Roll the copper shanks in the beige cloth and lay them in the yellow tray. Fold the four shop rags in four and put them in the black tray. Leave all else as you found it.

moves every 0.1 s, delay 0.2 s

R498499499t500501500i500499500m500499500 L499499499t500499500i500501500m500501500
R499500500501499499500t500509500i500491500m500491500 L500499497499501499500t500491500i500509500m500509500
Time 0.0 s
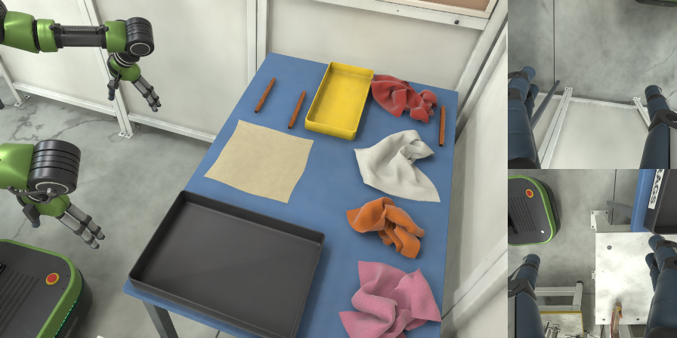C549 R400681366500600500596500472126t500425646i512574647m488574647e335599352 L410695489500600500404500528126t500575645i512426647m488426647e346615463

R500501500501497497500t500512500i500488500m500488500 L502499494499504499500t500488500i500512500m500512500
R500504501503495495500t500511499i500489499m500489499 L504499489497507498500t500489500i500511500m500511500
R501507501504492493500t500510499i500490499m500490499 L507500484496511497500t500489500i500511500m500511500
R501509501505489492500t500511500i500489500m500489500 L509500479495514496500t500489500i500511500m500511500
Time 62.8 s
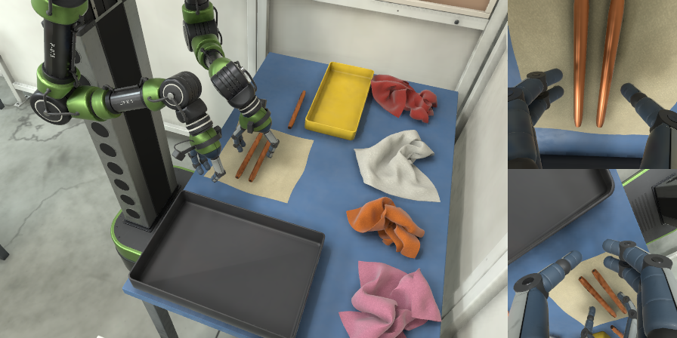C549 R471697420500600501433500574025t500479645i512521647m488521647e378662451 L502712454500600500593500462070t500544645i512457646m488457647e459671542

L499509501
L500505500500499500500
hold
hold
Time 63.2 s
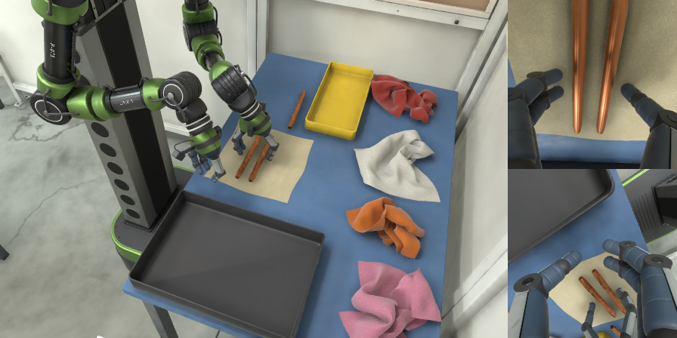C549 R471697420500600501433500574025t500479645i512521647m488521647e378662451 L501715454500600500593500462070t500544645i512457646m488457647e459671543

L499500501
hold
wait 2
Lt500496500i500504500m500504500
Lt500488500i500512500m500512500
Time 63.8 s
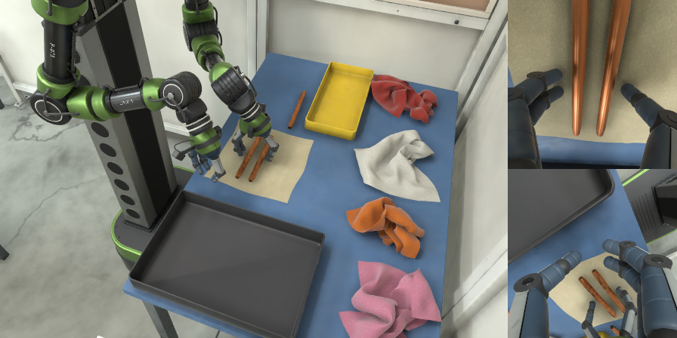C549 R471697420500600501433500574025t500479645i512521647m488521647e378662451 L501716454500600500593500463070t500544645i512457646m488457647e459671542

Lt500488500i500512500m500512500
Lt500488500i500512500m500512500
Lt500495500i500512500m500511500
Lt500499500i500500499m500501500
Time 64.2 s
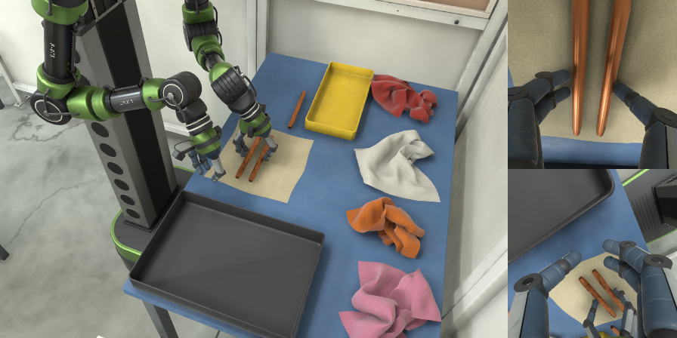C549 R471697420500600501433500574025t500479645i512521647m488521647e378662451 L501716454500600500593500463049t500534645i512467646m488467647e459671543

Lt500500499i500497499m500498499
Lt500495499i500501499m500502499
Li500504500
hold
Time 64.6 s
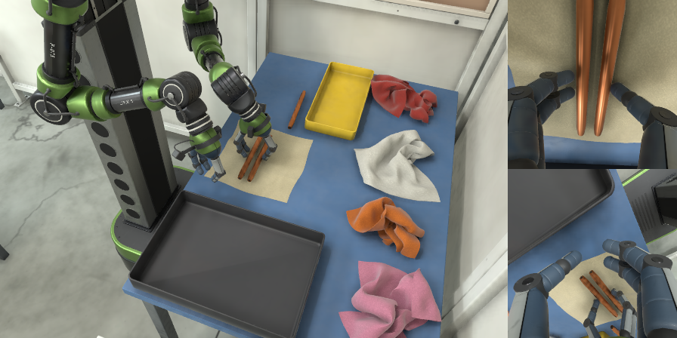C549 R471697420500600501433500574025t500479645i512521647m488521647e378662451 L501716454500600500593500463043t500531645i512470646m488471646e459671542

hold
Lt500498500
hold
Lm500501500
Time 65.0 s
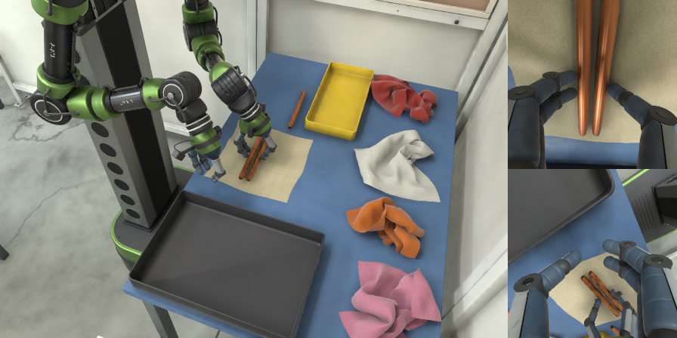C549 R471697420500600501433500574025t500479645i512521647m488521647e378662451 L501716454500600500593500463035t500526645i512474646m488474646e459671542

Li500502500m500502500
Lt500499500
Lt500498500
hold
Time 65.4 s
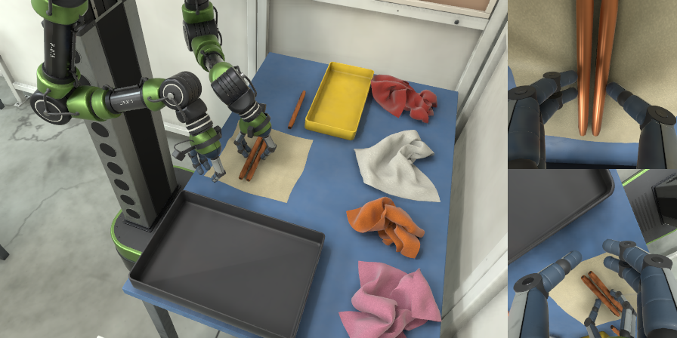C549 R471697420500600501433500574025t500479645i512521647m488521647e378662451 L501716454500600500593500463033t500525645i512475646m488475646e459671542

Li500502500m500501500
Lm500502500
Lt500499500i500502500
Lt500498500i500502500
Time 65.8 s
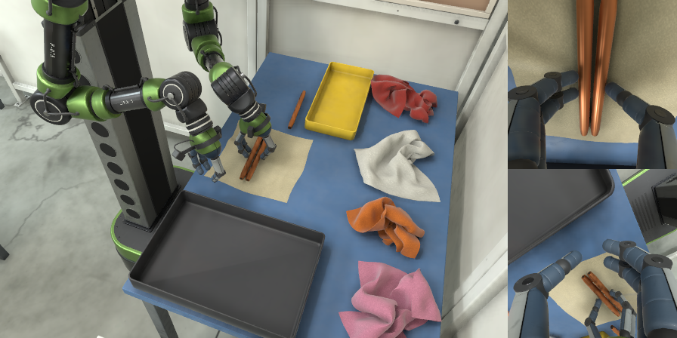C549 R471697420500600501433500574025t500479645i512521647m488521647e378662451 L501716454500600500593500463031t500524645i512476646m488476646e459671542

hold
Lt500498500m500502500
Li500502500
Lt500501501i500500501m500500501
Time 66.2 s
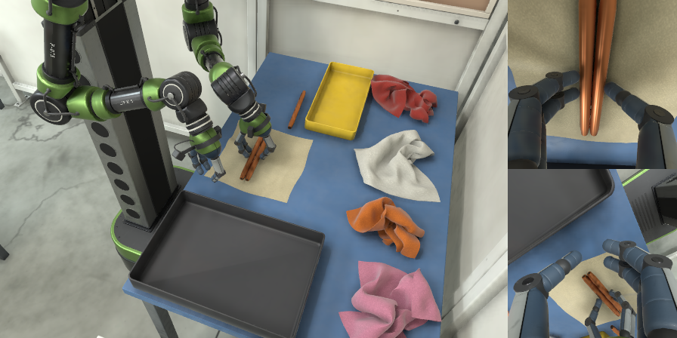C549 R471697420500600501433500574025t500479645i512521647m488521647e378662451 L501716454500600500593500463029t500523645i512477646m488477646e459671542

hold
Lm500499500
Li500501500
hold
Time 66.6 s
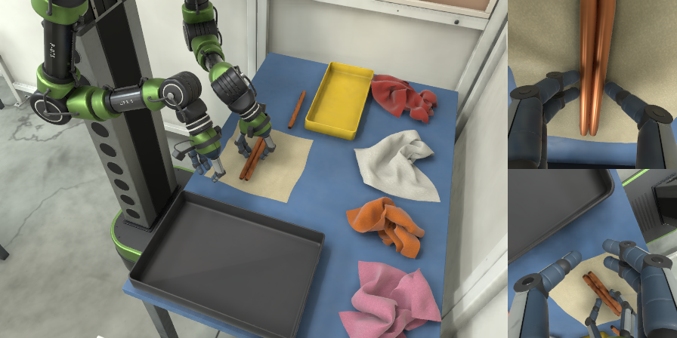C549 R471697420500600501433500574025t500479645i512521647m488521647e378662451 L501716454500600500593500463030t500524646i512477647m488477647e459671543

hold
Li500501499
hold
hold
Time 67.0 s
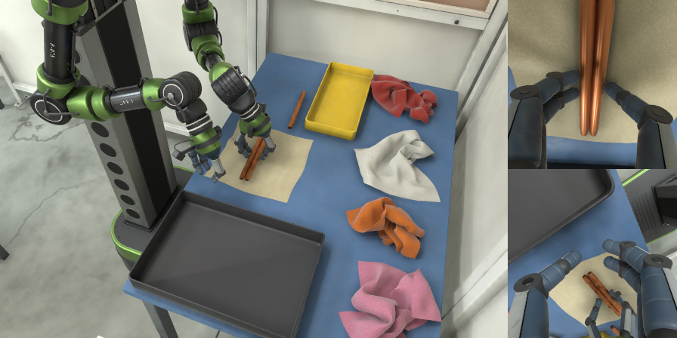C549 R471697420500600501433500574025t500479645i512521647m488521647e378662451 L501716454500600500593500463030t500524646i512477647m488477647e459671543

hold
Li500502500
hold
hold
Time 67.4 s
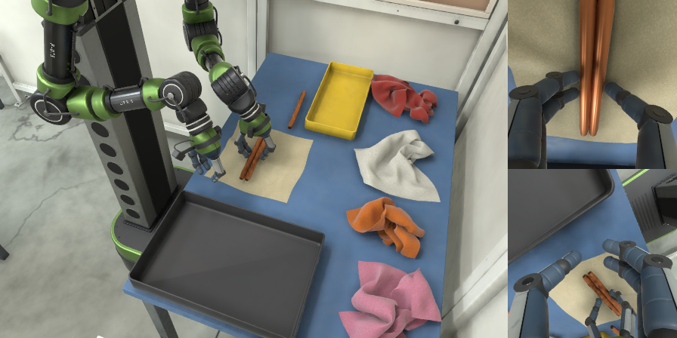C549 R471697420500600501433500574025t500479645i512521647m488521647e378662451 L501716454500600500593500463030t500524646i512477646m488477647e459671543

hold
hold
hold
hold
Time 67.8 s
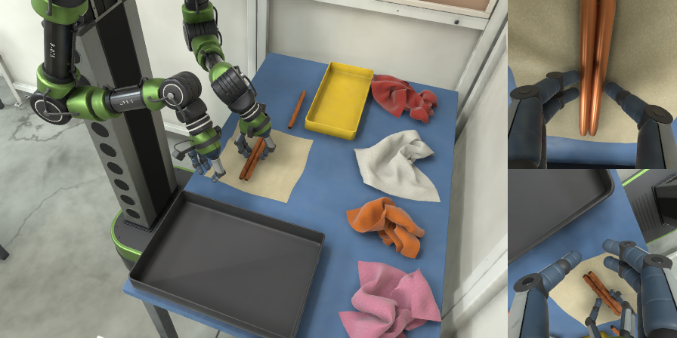C549 R471697420500600501433500574025t500479645i512521646m488521647e378662451 L501716454500600500593500463030t500524646i512477647m488477647e459671543

Lt500504500i500498500m500497500
Li500497500
Lt500503500
Li500498500
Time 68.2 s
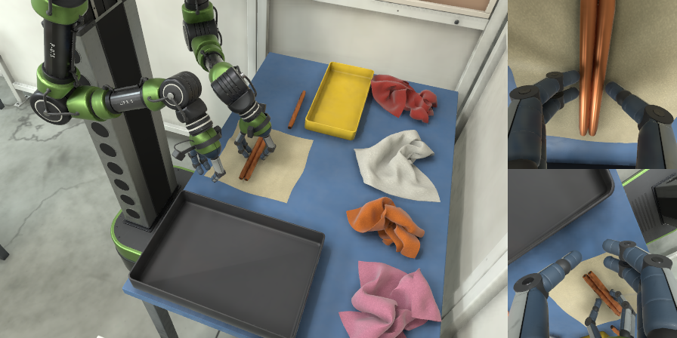C549 R471697420500600501433500574025t500479645i512521647m488521647e378662451 L501716454500600500593500463033t500526646i512476647m488476647e459671543

hold
hold
L500493500
L500486501
L501477503
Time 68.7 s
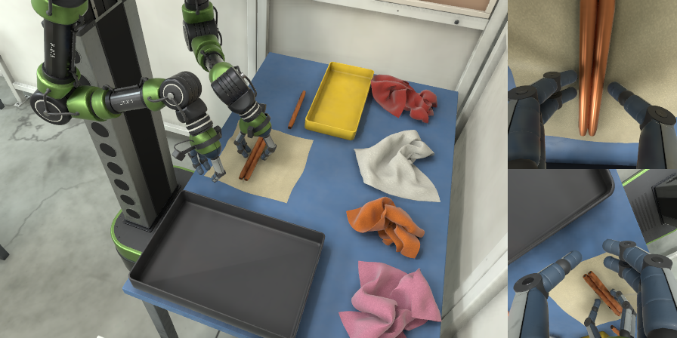C549 R471697420500600501433500574025t500479645i512521647m488521647e378662451 L501716454500600500593500463036t500527646i512474647m488474647e459671542

L503472506
L505471510
L508474514
L512481520500500499500
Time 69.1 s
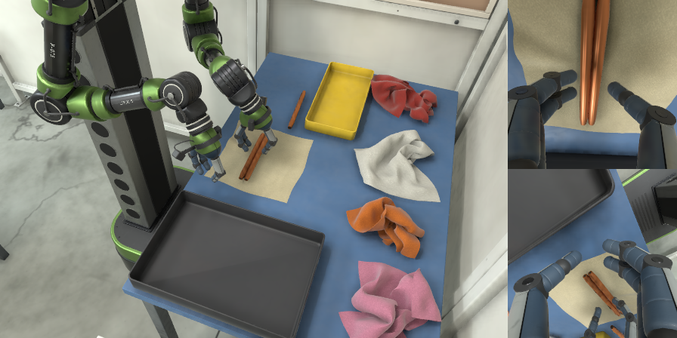C549 R471697420500600501433500574025t500479645i512521647m488521647e378662451 L502709455500600500593500463036t500527646i512474647m488474647e459671542

L515487526500499498500
L517492530
L519496534500499498500
L521498535500499498500
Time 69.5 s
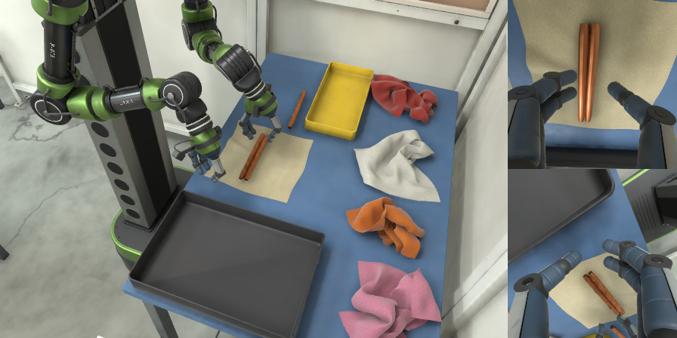C549 R471697420500600501433499574025t500479645i512521647m488521647e378662451 L506703462501600499593499464036t500527646i512474647m488474647e458671545

L522499536499499498500
L522499536499499498500
L521499536499498497500
L521499537
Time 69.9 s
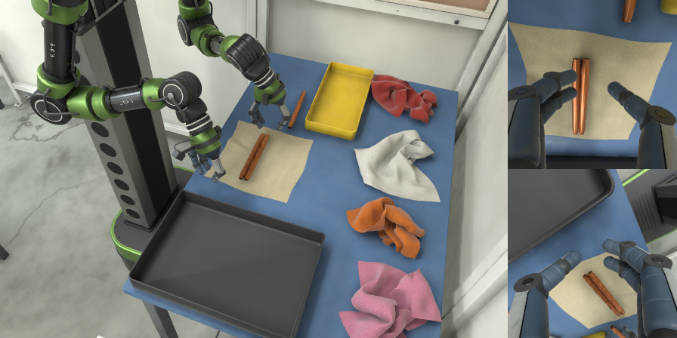C549 R471697420500600501433500574025t500479645i512521647m488521647e378662451 L513702473503600499593497465036t500527646i512474647m488474647e454670551

L521500537500499497500
L521499536500499498500
L521500536500499498500
L521499536500499498500
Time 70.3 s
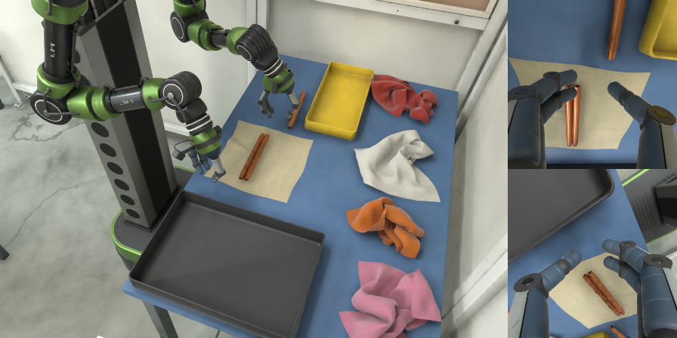C549 R471697420500600501433500574025t500479645i512521647m488521647e378662451 L520702485505600498594494466036t500527646i512474647m488474647e449670556

L522500536500499497500
L522500536500498497500
L521499535
L518499531499499498500
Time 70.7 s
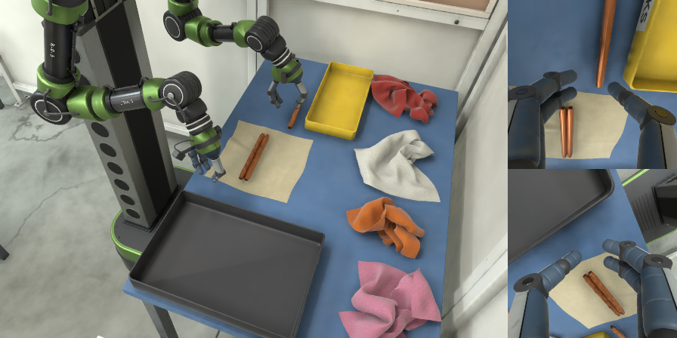C549 R471697420500600501433500574025t500479645i512521647m488521647e378662451 L528702496507600498594492467036t500527646i512474647m488474647e444669557

L514499524
L509499515
hold
hold
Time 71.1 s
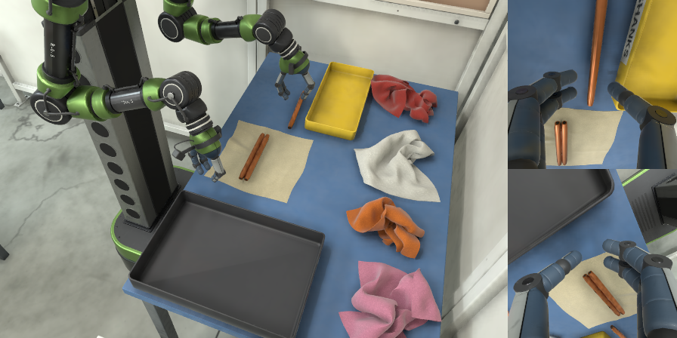C549 R471697420500600501433500574025t500479645i512521647m488521647e378662451 L534702506509600497594491468036t500527646i512474647m488474647e440668556

L500500501
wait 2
L500502500500499499500t500494500i500505500m500505500
L500505500
L500509500500500498500i500505500m500505500
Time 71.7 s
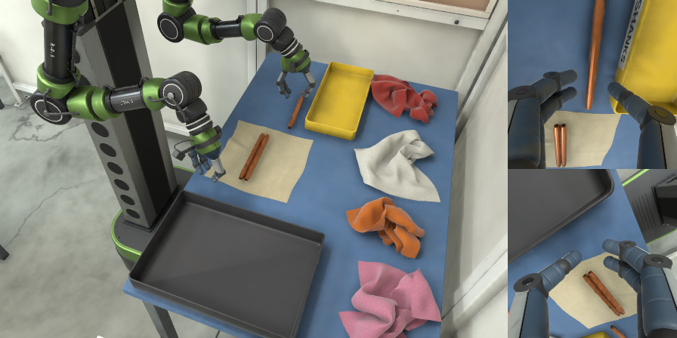C549 R471697420500600501433500574025t500479645i512521646m488521647e378662451 L534702507509600497594490468036t500527646i512474647m488474647e439668555

L500512500500500498500t500495498i500504499m500504499
L500514500500500497500t500499500i500502500m500501500
L501515500
L501513500499500498500
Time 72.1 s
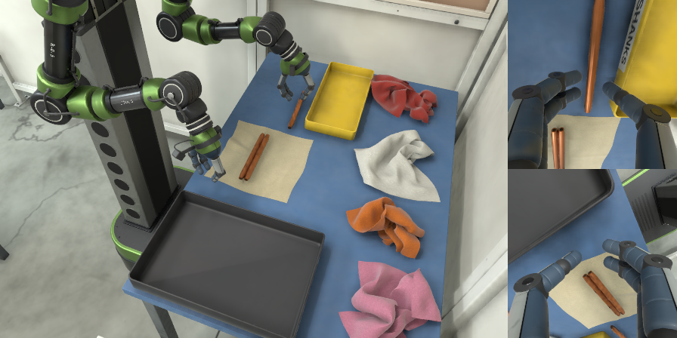C549 R471697420500600501433500574025t500479645i512521647m488521647e378662451 L535705507511599497594488469023t500520645i512480646m488480646e439668556

L501510500
L500506500500500499500
L500503500500500499500
hold
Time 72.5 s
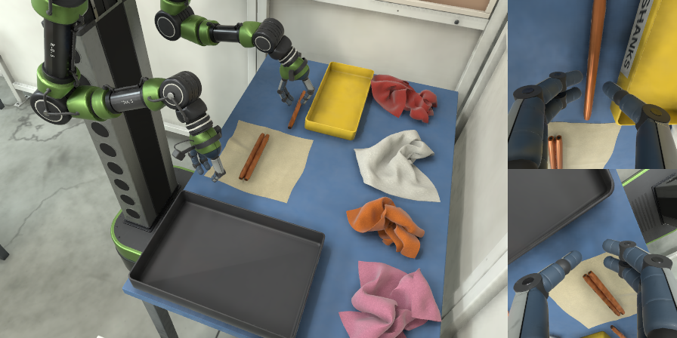C549 R471697420500600501433500574025t500479645i512521647m488521647e378662451 L535709507513599496594486469024t500521646i512480647m488479647e437668557

hold
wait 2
L499501500
L499503500
L500504500
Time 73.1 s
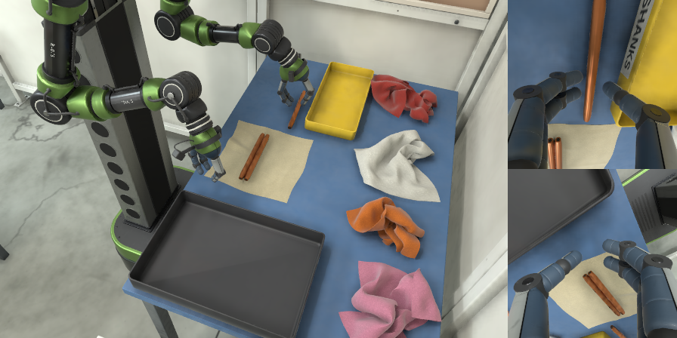C549 R471697420500600501433500574025t500479645i512521647m488521647e378662451 L535710506514599496594486469024t500521646i512480647m488479647e437667557

L500505500
L500505500
L500505500
L499504500
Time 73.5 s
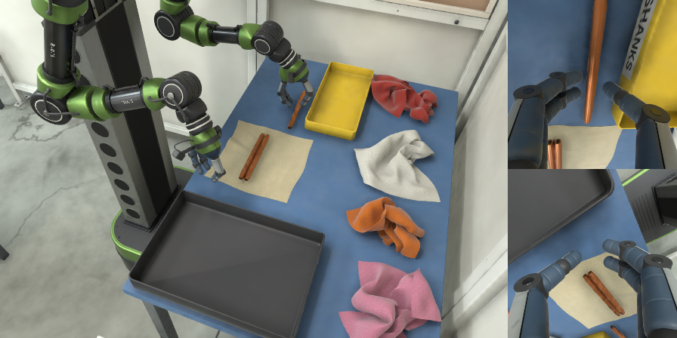C549 R471697420500600501433500574025t500479645i512521647m488521647e378662451 L535711506514599496594486469024t500521646i512480647m488479647e437667557

L499504500
L499505500
L500505500
L500505500
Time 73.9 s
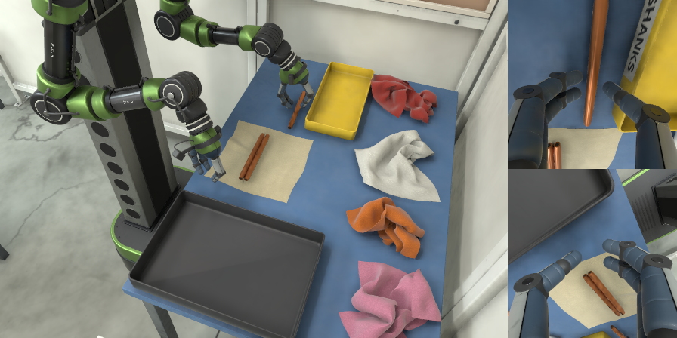C549 R471697420500600501433500574025t500479645i512521647m488521647e378662451 L535713506514599496594486469024t500521646i512480647m488479647e437667557

L500505500
L500505501
L499505501
L499505501
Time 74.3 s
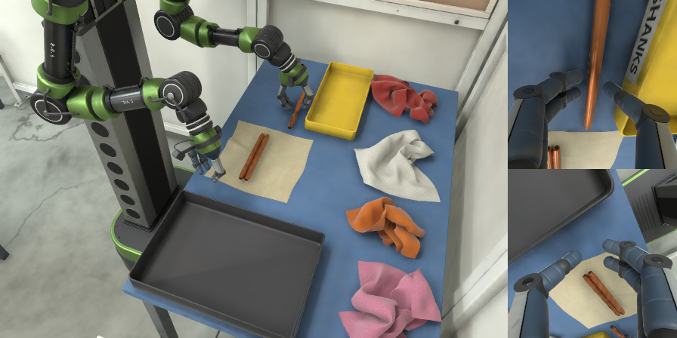C549 R471697420500600501433500574025t500479645i512521647m488521647e378662451 L535714506514599496594486469024t500521646i512480647m488479647e437667557

L499505500
L500505500
L500505500
L500505500
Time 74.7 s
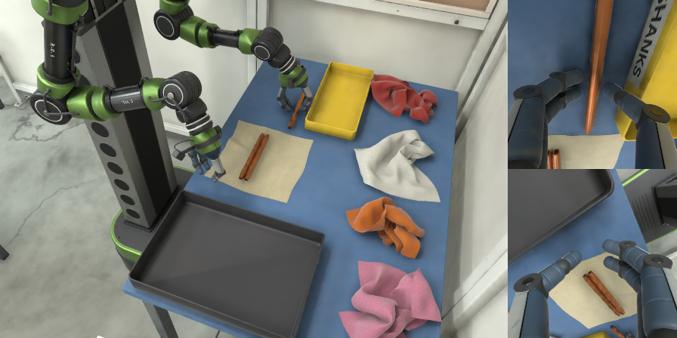C549 R471697420500600501433500574025t500479645i512521647m488521647e378662451 L535716506514599496594486469024t500521646i512480647m488479647e436667557

L500500500
L500499500
Li500499501
Li500498500
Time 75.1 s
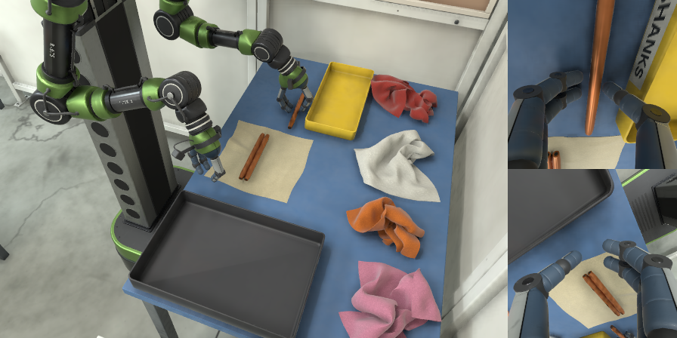C549 R471697420500600500433500574025t500479645i512521647m488521647e378662451 L535717506514599496594486469024t500521646i512481646m488480646e437667557

hold
hold
Lt500494500i500505500m500505500
Li500505500
Lt500494500i500505500m500505500
